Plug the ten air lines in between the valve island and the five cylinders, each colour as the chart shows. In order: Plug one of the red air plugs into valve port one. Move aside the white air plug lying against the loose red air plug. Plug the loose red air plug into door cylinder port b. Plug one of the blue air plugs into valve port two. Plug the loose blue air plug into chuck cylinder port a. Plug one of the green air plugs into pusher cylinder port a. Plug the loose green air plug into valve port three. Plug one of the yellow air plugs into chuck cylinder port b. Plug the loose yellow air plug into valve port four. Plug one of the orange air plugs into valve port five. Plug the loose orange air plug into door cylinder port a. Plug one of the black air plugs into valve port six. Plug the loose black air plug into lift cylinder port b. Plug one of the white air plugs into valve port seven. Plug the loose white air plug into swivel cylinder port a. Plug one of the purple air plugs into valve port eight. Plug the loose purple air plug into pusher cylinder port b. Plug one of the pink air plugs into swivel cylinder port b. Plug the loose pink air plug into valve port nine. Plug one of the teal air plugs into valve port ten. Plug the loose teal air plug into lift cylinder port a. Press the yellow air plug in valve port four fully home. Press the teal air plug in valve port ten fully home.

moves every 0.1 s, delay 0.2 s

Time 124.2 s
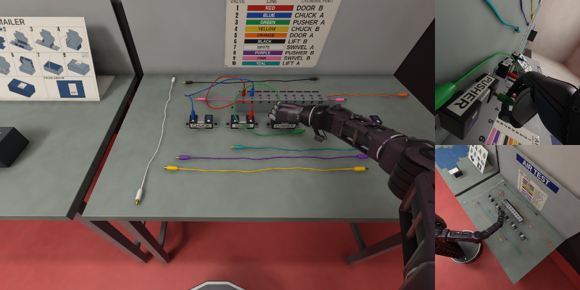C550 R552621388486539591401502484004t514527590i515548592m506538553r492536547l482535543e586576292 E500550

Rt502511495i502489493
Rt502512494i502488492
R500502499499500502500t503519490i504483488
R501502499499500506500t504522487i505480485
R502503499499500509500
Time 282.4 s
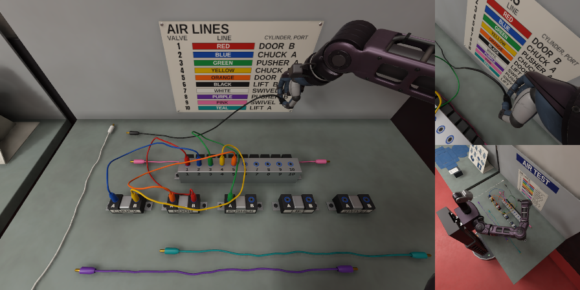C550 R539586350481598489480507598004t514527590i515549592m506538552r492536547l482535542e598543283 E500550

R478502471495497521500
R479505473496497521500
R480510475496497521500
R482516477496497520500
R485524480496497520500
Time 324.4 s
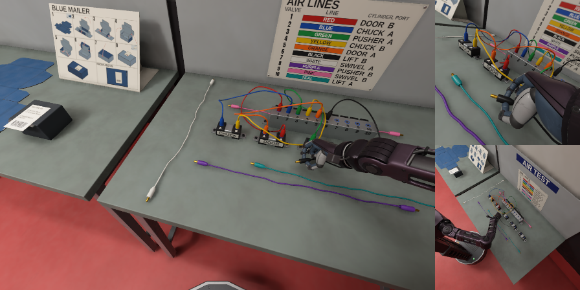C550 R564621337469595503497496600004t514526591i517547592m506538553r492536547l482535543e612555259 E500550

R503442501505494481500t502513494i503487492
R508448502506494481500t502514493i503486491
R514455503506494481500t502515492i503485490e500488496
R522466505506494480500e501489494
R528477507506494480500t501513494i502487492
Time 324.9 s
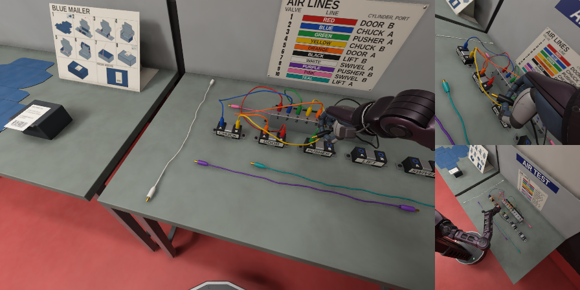C550 R569594337499599511484489598003t514526590i516546592m506537553r492536547l482535542e613549256 E500550

R536488508506495480500t501509497i501491495
R541494509506495480500t501507498i501493496
R543498509506494480500t501508497i501492495
R544500510506494480500t501510496i502490494
R544501510506495481500t502511495i503489493
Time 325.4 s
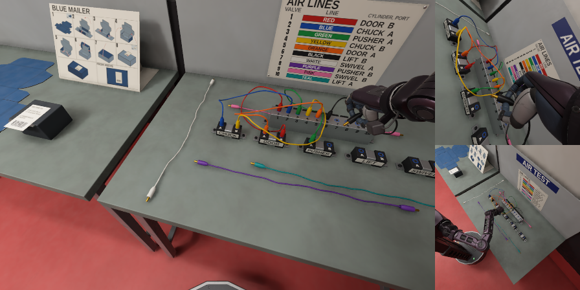C550 R585587341528594521472487595004t513526591i516547593m506537553r492536547l482535542e614548253 E500550

R545502510506495481500t502513494i503487492
R544503509506494480500t502514493i503486491
R541507508506494480500t502515492i503485490
R536513507507495480500
R531522506507495481500t503515493
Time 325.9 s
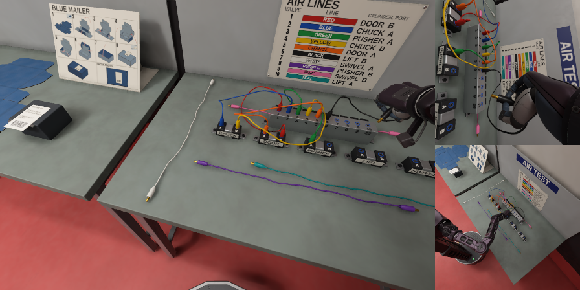C550 R611589347556575535457490590003t513526590i516546592m506537553r492536547l482535542e615552247 E500550

R524532505506495481500
R517540503505495482500
R509545501505495483500
R505546499505495484500
R506542496504495487500
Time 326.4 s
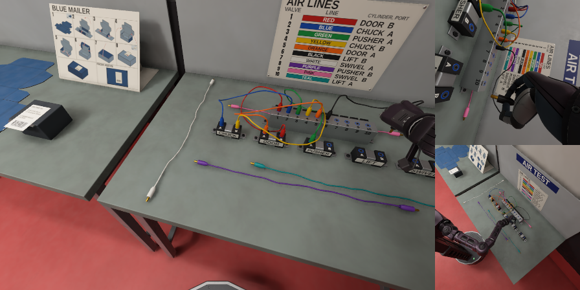C550 R623604350572551547448496585003t513526590i516546592m506537553r492536547l482535542e615556249 E500550

R507533493503496490500t503511495i502489493e498508509
R507519491502498494500t502507498i501493496
R504507491
R502501494t501507497
Ri501492495
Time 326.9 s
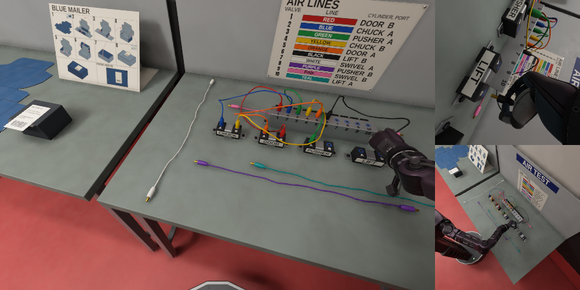C550 R626618347576538553443500582004t513526591i516547592m506537553r492536547l482535542e614560252 E500550

hold
hold
hold
hold
hold
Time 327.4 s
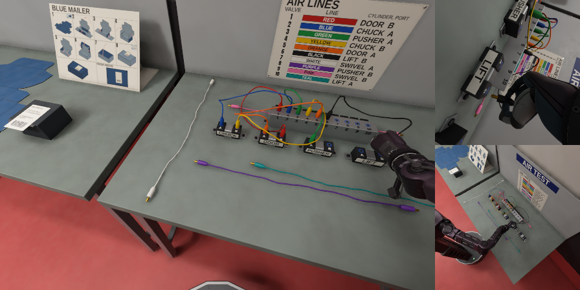C550 R627618346576538553443500582004t513526590i515547592m506537553r492536547l482535542e614560251 E500550

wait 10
R499500498503500503500
R498501497505500507500
R498503497506500508500
R498504498504500506500
R499505499503500503500
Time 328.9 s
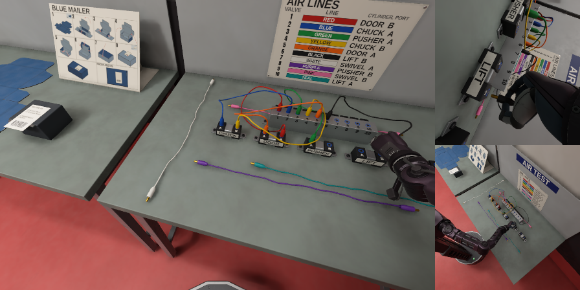C550 R626619346573541555443492582004t513526590i515547592m506537553r492536547l482535542e614560250 E500550

R499506500
R499506500
R499505500
R499503499
Rt501509496i502490494
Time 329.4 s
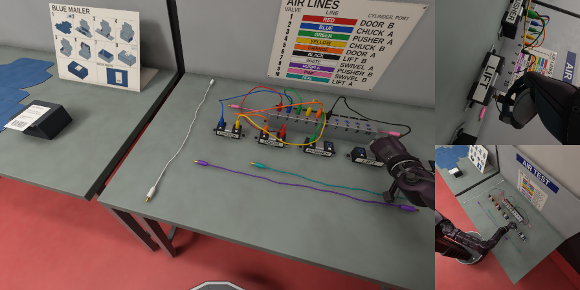C550 R626621346572541556444488582004t512526590i515547592m506537553r492536547l482535542e614561252 E500550

Rt502510496i503489494
Rt502511495i502488492
Rt503513494i503486491
R500502499501500501500t504519490i504481486r500500501l500500501
R500503497505500504500t505522487i505479483
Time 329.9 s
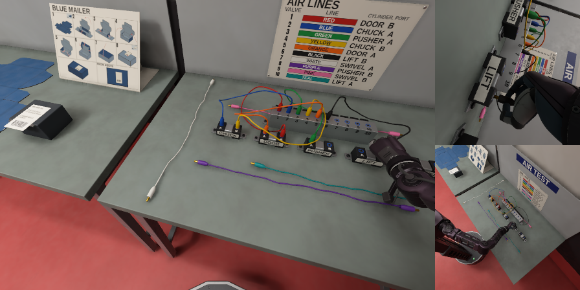C550 R626622346572541556444488582003t512527590i516547592m506537553r492536547l482535542e614561252 E500550

R501505497506500505500t505522487i505478483
R501508497506500504500r499500499
R500510499504500503500l500500499
R499513499503500502500
R499514499
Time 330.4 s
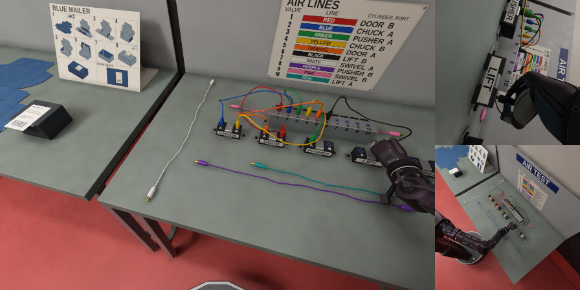C550 R627623345570540560445477580002t510528589i515547592m506537553r491536547l481535543e614563253 E500550

R500513499500500501500
R501510499
hold
hold
hold
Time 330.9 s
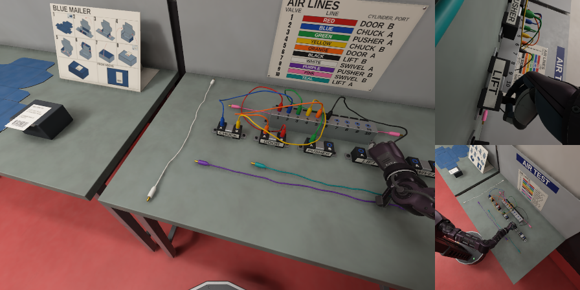C550 R627625346569540561445474580001t507529589i515547592m506537553r491536547l481535542e614564255 E500550

R500505499497500499500
R500503499496499498500
R500500499495500497500
R500498499495500496500
R500498499
hold
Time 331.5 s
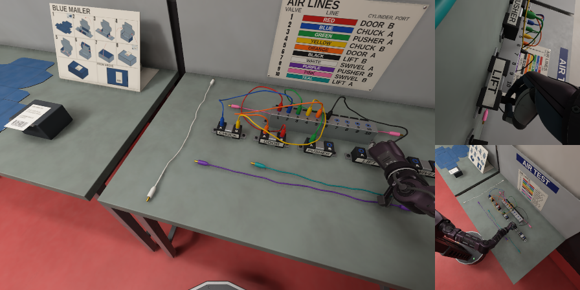C550 R626625345570541558445480581001t509528589i516547592m506537553r491536546l481535542e614563253 E500550

hold
Rt506517491i504483488
Rt502506498i501493497
Rt500499500i500501500
Rt500497500i500503500
Rt500495499i500504499
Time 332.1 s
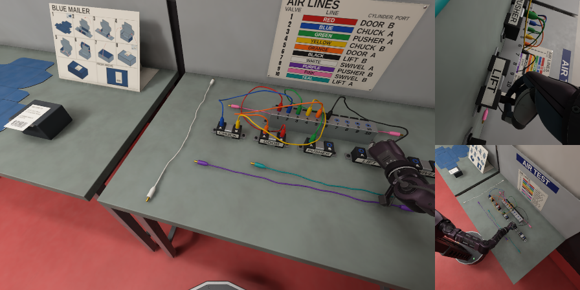C550 R626624345570541558444481581003t509527590i515547593m506537553r491536547l481535542e614563252 E500550

Rt502489500i499511498m500499504r500499503l501499503
Rt503494501i498512499m500498506l501497503
Rt504498501i499507500m500499506r500499506l500499504
R498499499i500501500m500500505r500499503l500499502
R494495496i500498500m500501504
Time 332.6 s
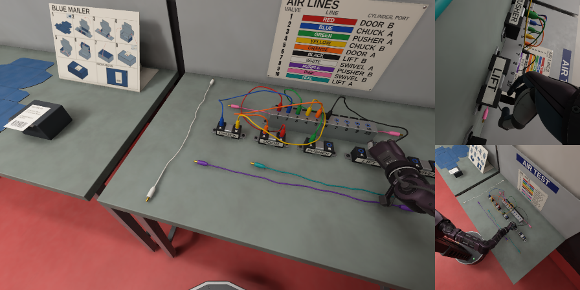C550 R627624345570541558444481581017t512518590i514560591m506536557r491535549l482533545e614563252 E500550

R489490492t501501500r500500502l501500501
R485480488l501500501
R484469488
R489456492r500500502l500500501
R495447497l500500501
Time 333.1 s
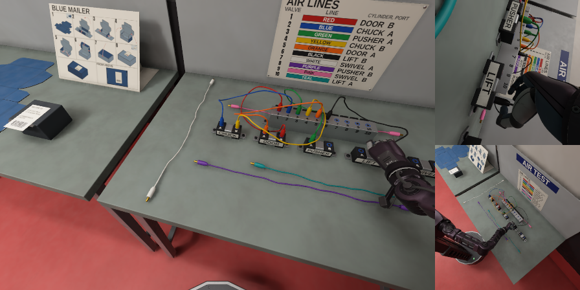C550 R622619342571541558444481581016t514520590i514559591m506537562r491534553l482533548e615560246 E500550

R499441500l500500501
R499443500l500500501
R498453501l500500501
R498468501
R499484501l501500501
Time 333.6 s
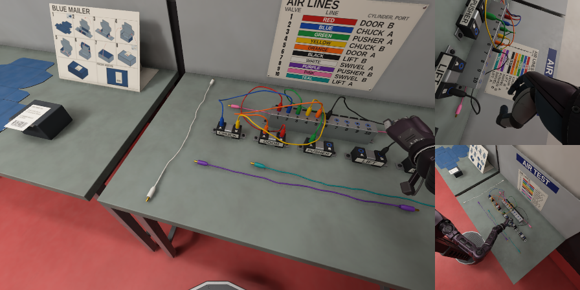C550 R621594340571541558444481581015t514520590i514559591m506537562r491534555l482533549e616556234 E500550

hold
hold
hold
R489499509498501501500
R477499519496502502500
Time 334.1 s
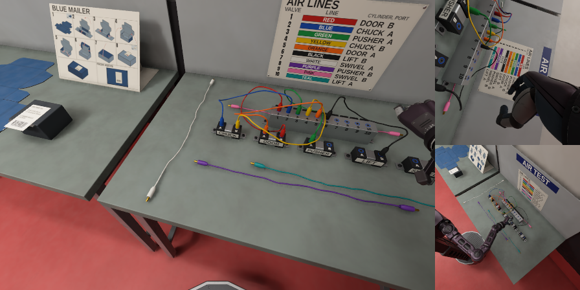C550 R621588341570541558444482581015t514520590i514559591m506537562r491534555l482533550e616556233 E500550

R464499530494503503500
R457499537493504503500
R452498540492505503500
R452498540492505503500
R452499540492505504500
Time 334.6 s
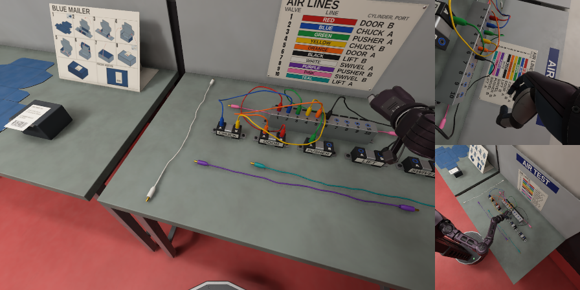C550 R605588355571550549450487585015t514520590i514559591m506537562r491534555l482533550e614556254 E500550

R454498539493505504500
R460498533494504503500
R468499525495503502500
R481499514
hold
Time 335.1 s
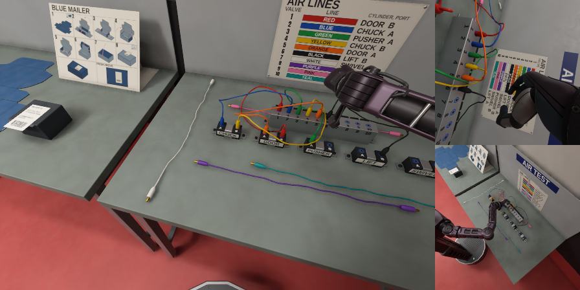C550 R585588371571559537457495590015t514520590i514559591m506537562r491534555l482533550e602556279 E500550

hold
hold
R499499499
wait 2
R499498499
hold
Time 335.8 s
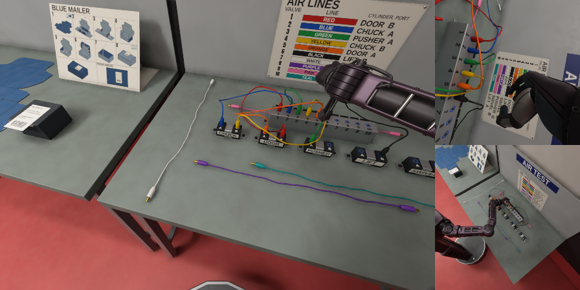C550 R583588373571560537457496590015t514520590i514559591m506537562r491534555l482533550e600556281 E500550

hold
hold
B502499503
B507496513
B514492528
B522488543
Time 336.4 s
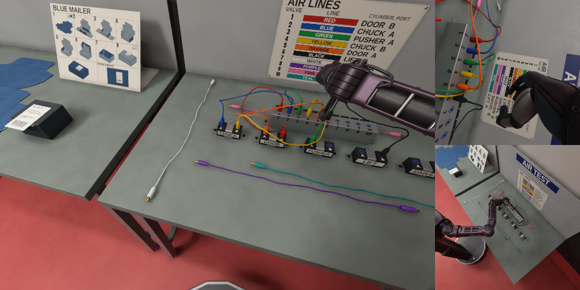C550 R583587373571560537457495590015t514520590i514559591m506537562r491534555l482533550e601556282 E500550

B529485555
B534483565
B538482572
B539482574
B539481574
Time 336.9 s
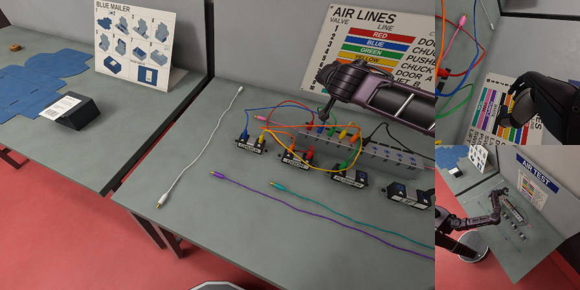C550 R583588373571560537457495590015t514520590i514559591m506537562r491534555l482533550e600556281 E500550

B536482570
B533484563
B528486554
B522488542
B514492528
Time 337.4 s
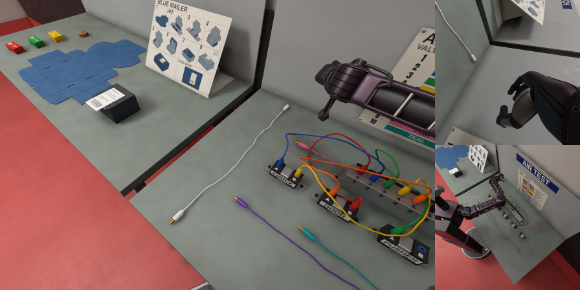C550 R583588373571560537457496590015t514520590i514559591m506537562r491534555l482533550e600556281 E500550

B506497512
hold
hold
hold
hold
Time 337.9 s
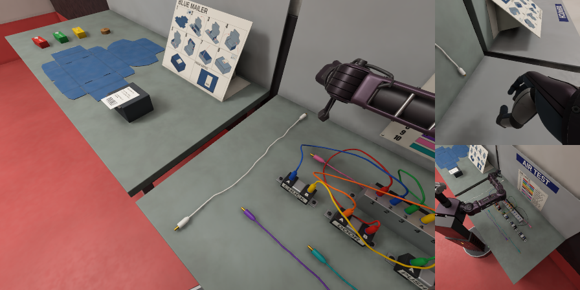C550 R583587373571559537457495590015t514520590i514559591m506537562r491534555l482533550e600556282 E500550

hold
hold
hold
R494507502500498501500
R491517507499496502500
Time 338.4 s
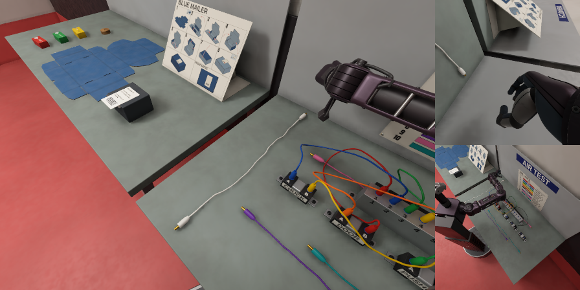C550 R583588373571560537457496590015t514520590i514559591m506537562r491534555l482533550e600556281 E500550

R490528512497494502500
R491535515496493502500
R492540516496492503500
R493540516497492504500
R493539516497492504500
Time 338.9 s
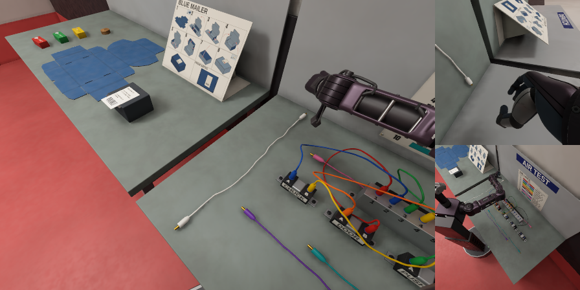C550 R579602379565564540449498586015t514520590i514559591m506537562r491534555l482533550e597561285 E500550

R493539516497492503500
R493539516497493503500e483514513
R493538515497493503500e481512515
R494530512498494502500
R496520507498496501500
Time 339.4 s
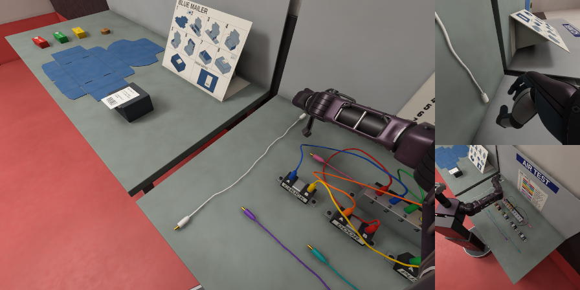C550 R576622388556570544439499579015t514520590i514559591m506537562r491534555l482533550e589568292 E500550

R498509503499498501500
hold
hold
hold
hold
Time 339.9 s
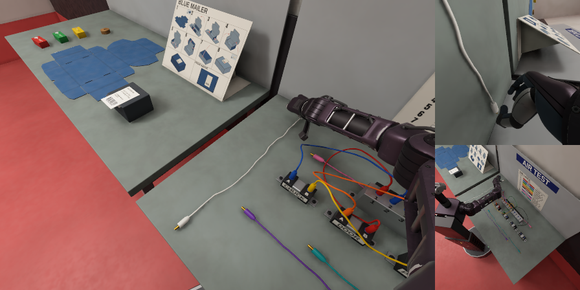C550 R575627390553572545436500577015t514520590i514559591m506537562r491534555l482533550e585570294 E500550

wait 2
R503505503
R508511507
R510516511
R511515511
R506511510
R501506508
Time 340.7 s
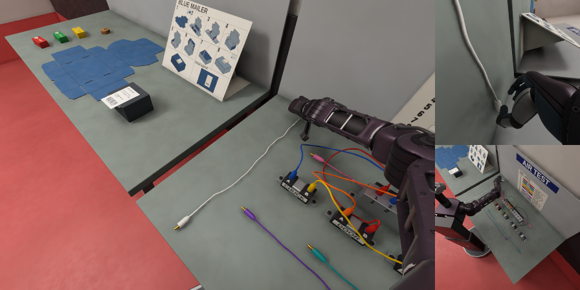C550 R578632393553572545436500577015t514520590i514559591m506537562r491534555l482533550e580573297 E500550

R495502507
R493501507
R495501504
R497502502
R499502499
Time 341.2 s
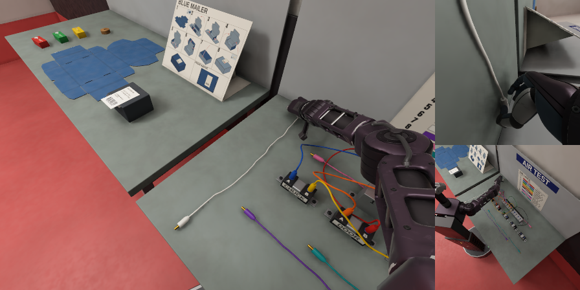C550 R578635398553572545436500577015t514520590i514559591m506537562r491534555l482533550e572574301 E500550

hold
hold
Rt501505500i501495500
hold
Ri500495500
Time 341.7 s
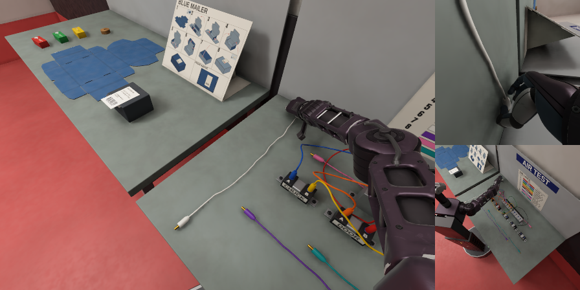C550 R578636398553572545436500577014t514521590i514558591m506537562r491534555l482533550e572574301 E500550

Rt500502500i500495500
Ri500495500
Rt500502500i501495500
Rt500503500i500495500
Rt500501499i500497499
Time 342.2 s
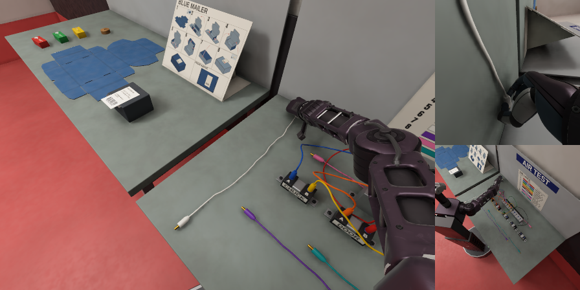C550 R578636398553572545436500577006t514525591i515550592m506537562r491534555l482533550e572574301 E500550

Rt501508496i502492495m500500498r500500498l500500498
Rt502514492i503487490m500500497
Rt501509496i502491494r500500498
Rt501509496i502490494m500500497r500500498l501500498
Rt500505498i501493496r500500498
